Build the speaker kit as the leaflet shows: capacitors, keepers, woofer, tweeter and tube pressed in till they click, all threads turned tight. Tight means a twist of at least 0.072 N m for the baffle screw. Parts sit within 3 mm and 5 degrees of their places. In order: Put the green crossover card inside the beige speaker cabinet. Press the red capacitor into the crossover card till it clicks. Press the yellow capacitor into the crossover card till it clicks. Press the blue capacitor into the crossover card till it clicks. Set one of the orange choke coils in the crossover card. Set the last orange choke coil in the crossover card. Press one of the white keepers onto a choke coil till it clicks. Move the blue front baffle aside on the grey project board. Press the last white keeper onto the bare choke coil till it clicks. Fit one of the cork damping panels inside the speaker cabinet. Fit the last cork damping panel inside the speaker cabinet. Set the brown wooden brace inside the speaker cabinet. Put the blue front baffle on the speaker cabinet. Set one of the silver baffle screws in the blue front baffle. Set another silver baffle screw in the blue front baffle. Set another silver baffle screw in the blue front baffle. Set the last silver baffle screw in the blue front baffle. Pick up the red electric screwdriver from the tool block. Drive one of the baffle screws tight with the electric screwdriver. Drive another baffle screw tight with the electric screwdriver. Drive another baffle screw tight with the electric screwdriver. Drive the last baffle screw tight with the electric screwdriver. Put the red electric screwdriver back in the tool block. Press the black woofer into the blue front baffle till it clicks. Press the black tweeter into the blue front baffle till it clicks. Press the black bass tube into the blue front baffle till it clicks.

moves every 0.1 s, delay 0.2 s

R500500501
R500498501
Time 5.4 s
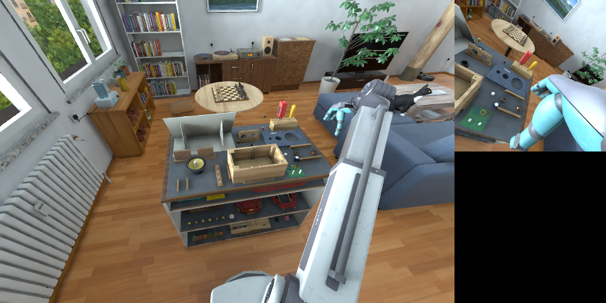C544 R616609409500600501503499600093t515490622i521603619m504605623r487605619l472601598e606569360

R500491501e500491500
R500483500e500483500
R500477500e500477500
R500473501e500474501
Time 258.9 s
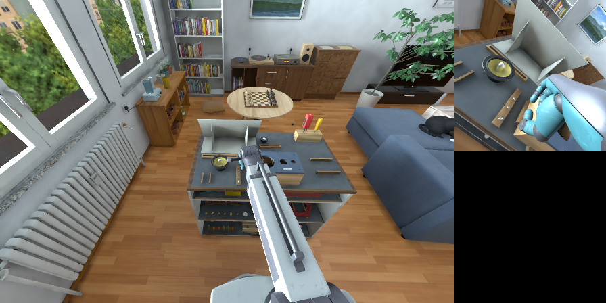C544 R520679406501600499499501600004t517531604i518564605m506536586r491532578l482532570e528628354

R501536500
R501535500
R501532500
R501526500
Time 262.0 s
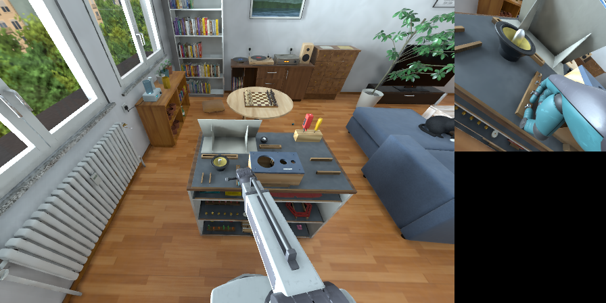C544 R519712405501600500502500600000t518535604i519561604m506536587r491532579l482532571e527655353

Rt500502500i501496499
Rt500503500i500496499
Rt500504500
Rt500502500i499500500
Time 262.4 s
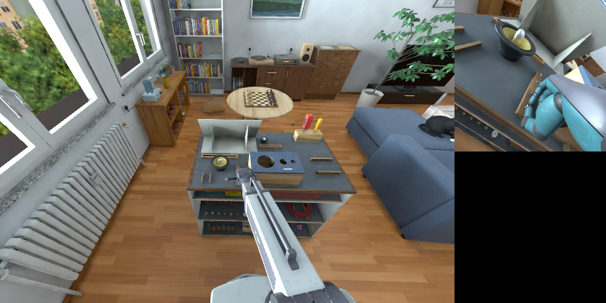C544 R519712405501600500502500600000t518537604i520556603m506536587r491532579l482532571e527655353

Rt500501498i500497498m500500499r500499498l501500499
Rt500503497i501496497m500498496r500499496l502499497
Rl502499496
Ri501496498m500498496r500499496l502499496
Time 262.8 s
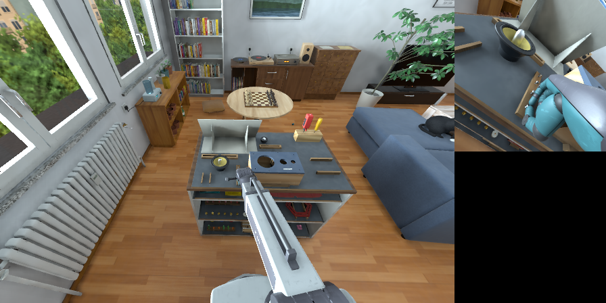C544 R519712405501600500502500600000t517538604i519555603m506536587r491532578l482532571e527655353

Rm500498496r500499496l502499496
Rm500498496r500499496l501499496
Rm500499496r500499496l501500497
R501499501m500499496r500499496
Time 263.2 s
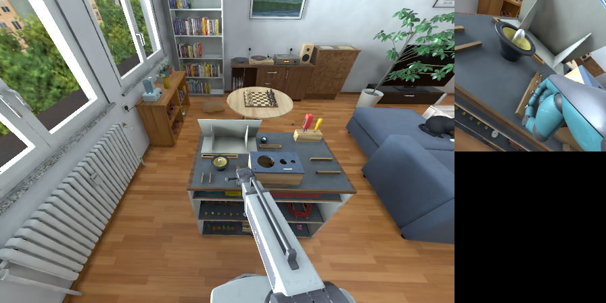C544 R519712405501600500502500600000t517538604i520554603m506534582r492530574l483530565e527655353

R501492501m500499496r500499496l501501498
R501483501
R500474501m500500497r500499496l500501498
R500468501
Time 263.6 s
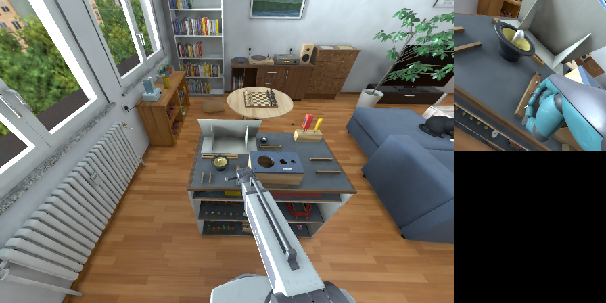C544 R519710405501600500502500600000t517538604i520554603m506532577r492529570l484530561e527654353

R501458501
R502450501t501504497m500501498r500501498
R508447501
R517449502
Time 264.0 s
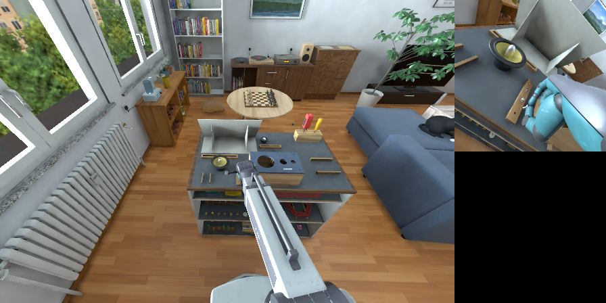C544 R519696405501600500502500600000t517538604i520554603m506532574r492528567l483531559e527642353

R531460502499500500500r500500497
R545473502
R553487502
R557495501
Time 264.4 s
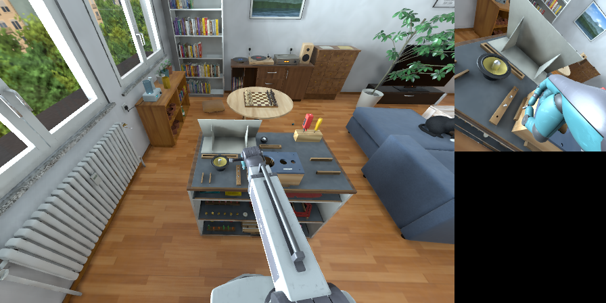C544 R526675405501600500502500600000t518538604i520554603m506533572r492529567l483531559e533625353

R557499501
R556500502
R556501502
R557501502
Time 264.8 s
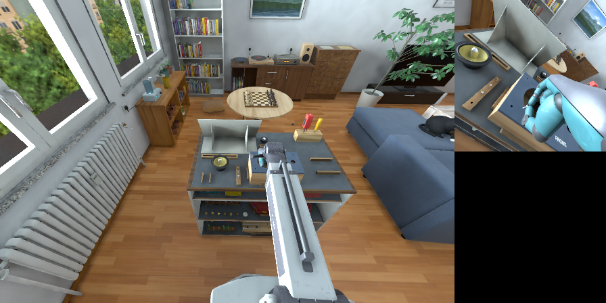C544 R550671406500600500502500600000t518538604i520554603m506533572r492529566l483531558e551622353

R557500501
R557500501499501500500
R556500502
R556500502
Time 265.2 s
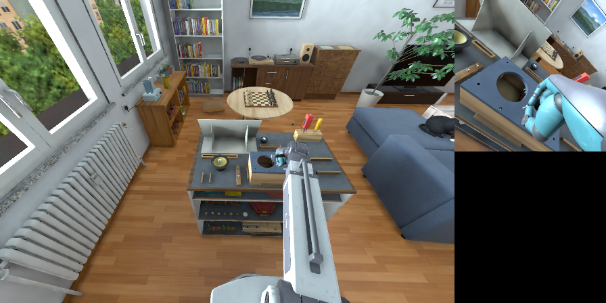C544 R574671406500600500502500600000t518538604i520554603m506533572r492529566l483531558e571622354

R553503501
R547507501
R530513501
R513517501
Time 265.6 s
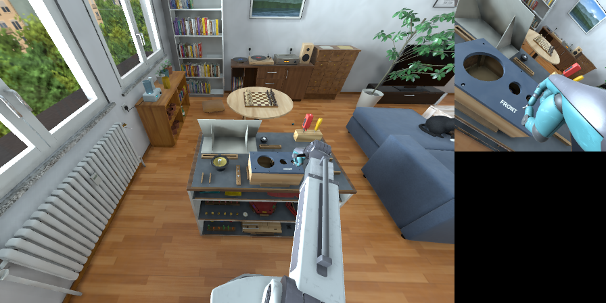C544 R598672407500600499502501600000t518538604i520554603m506533572r492529566l483531558e591622356

R503513500
hold
hold
hold
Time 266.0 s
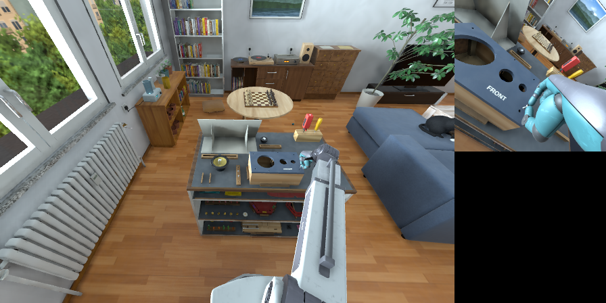C544 R606677407500600499503501600000t518538604i520554603m506533572r492529566l483531558e598627357

R500500501
hold
hold
R499500501
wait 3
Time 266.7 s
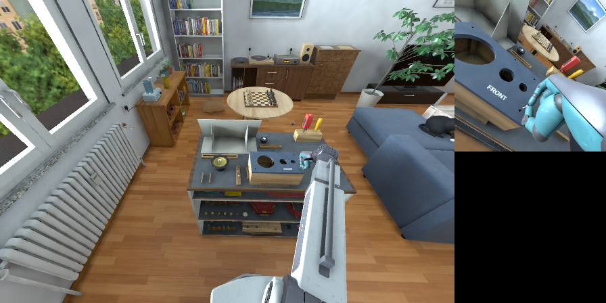C544 R606678407500600499503501600000t518538604i520554603m506533572r492529566l483531558e597627357

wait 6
R500501500
R500503499
R500505498
R500505497t500504498i501495497
R500505499
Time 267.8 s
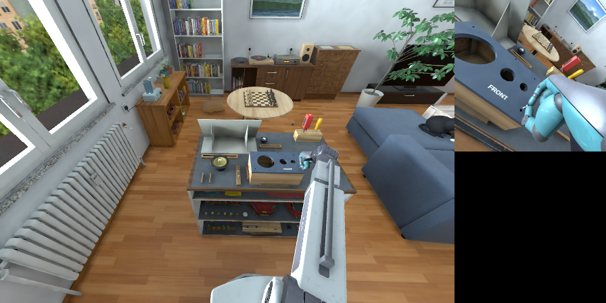C544 R606678407501600499503501600000t518538604i520554603m506533572r492529566l483531558e597627357

R501505501
R502504503
R502504503
R501503502
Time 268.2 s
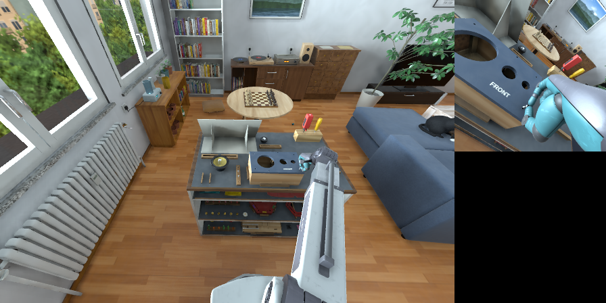C544 R606680406500600499503501600000t518537605i521553603m506533572r492529566l483531558e597629356

R501503502
R501503501
R501503501
R500500501
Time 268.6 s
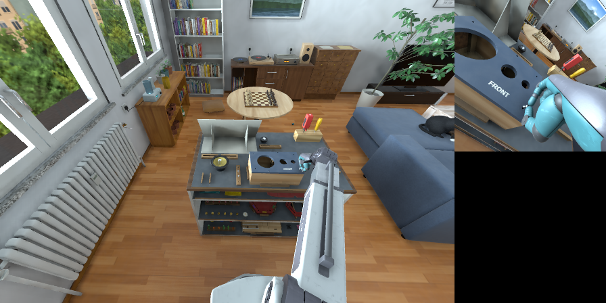C544 R606682407500600499503501600000t518537605i521553602m506533572r492529566l483531558e598630357

hold
hold
Rt500505496i500497498
hold
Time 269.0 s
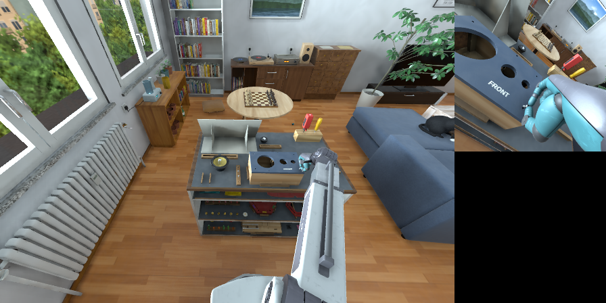C544 R606682407500600499503501600000t518537605i521553602m506533572r492529566l483531558e598630357

hold
R500496500
R500492500
R501491500
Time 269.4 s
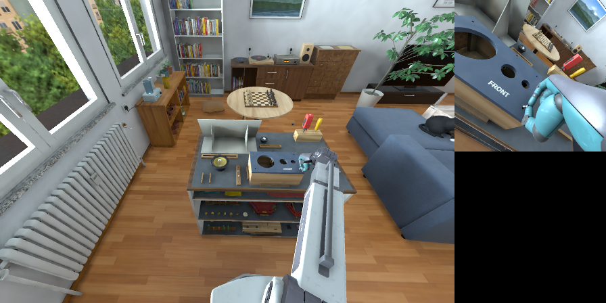C544 R606682407500600499503501600000t518538605i520553602m506533572r492529566l483531558e598630357

R501491501
R500494501
hold
hold
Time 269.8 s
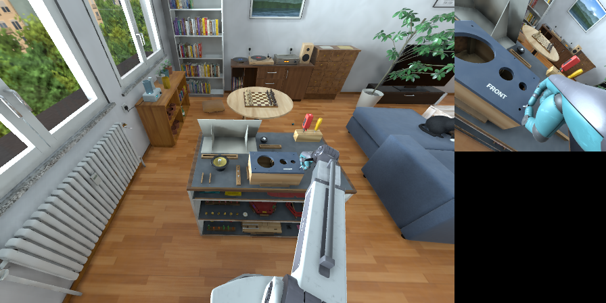C544 R607678407501600499503501600000t518538605i520553602m506533572r492529566l483531558e598627357

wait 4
Ri500497499
hold
hold
R500501500
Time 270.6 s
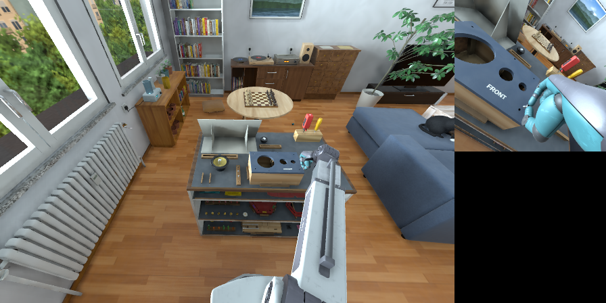C544 R606678407501600499503501600000t518538605i520553602m506533572r492529566l483531558e598627357

R499503498
R499504497
R499504497
R499504497
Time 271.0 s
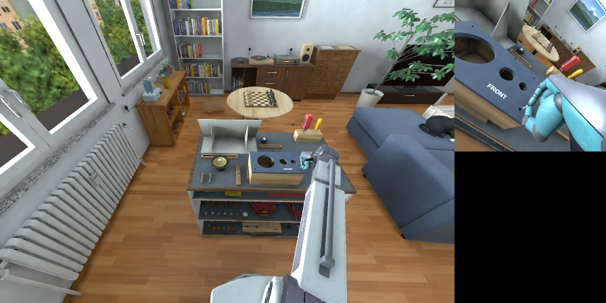C544 R606678406501600499503501600000t518538604i520554604m506533572r492529566l483531558e598627356

R500504499
R501504502
R501504503
R501504503
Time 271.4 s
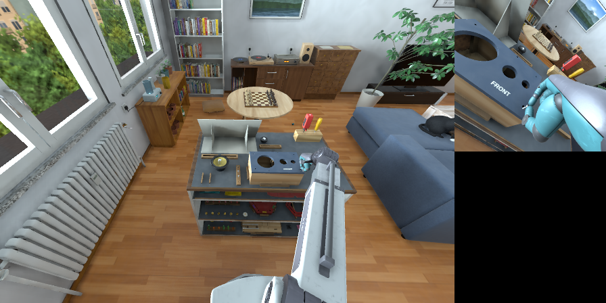C544 R606680405501600499503501600000t518538604i519554604m506533572r492529566l483531558e597629355

R501504502
R501503502
R501502501
R500500500
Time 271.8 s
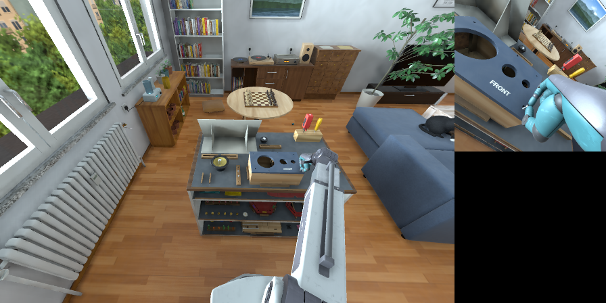C544 R606681406500600499503501600000t518538604i519554604m506533572r492529566l483531558e598630356

R500500500
hold
Ri501495497
hold
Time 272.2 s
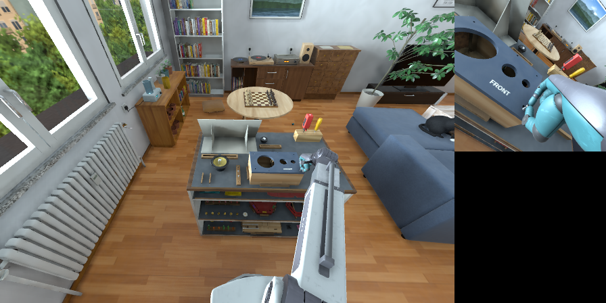C544 R606681406500600499503501600000t518538604i519554604m506533572r492529566l483531558e598630356

hold
R500496501
R500492501
R500491501
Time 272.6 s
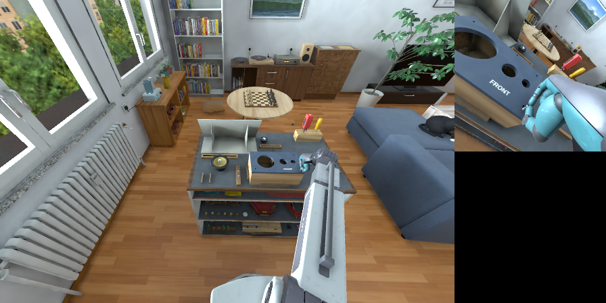C544 R606681406500600499503501600000t518538604i519554604m506533572r492529566l483531558e598630356

R501491501
hold
hold
R500500501
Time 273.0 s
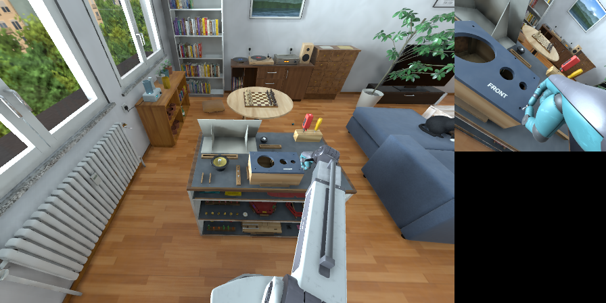C544 R607677406501600499503501600000t518538604i519554604m506533572r492529566l483531558e598627356

Rt500503498i501495496
hold
hold
hold
hold
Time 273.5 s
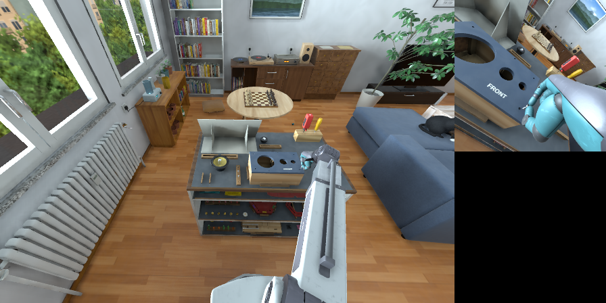C544 R607677406501600499503501600000t518538604i519554603m506533572r492529566l483531558e598627356

hold
hold
hold
hold
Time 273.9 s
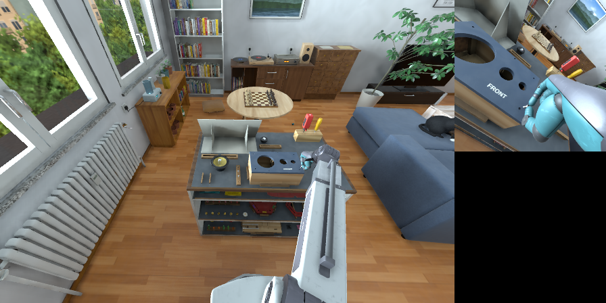C544 R607677406501600499503501600000t518538605i520554602m506533572r492529566l483531558e598627356

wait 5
R499501500
R499503498
R499504497
R498505497
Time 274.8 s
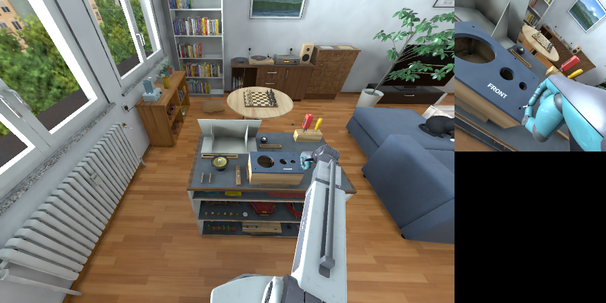C544 R606678406501600499503501600000t518538605i520554602m506533572r492529566l483531558e598627356

R498505499
R500504501
R502504502
R502504502
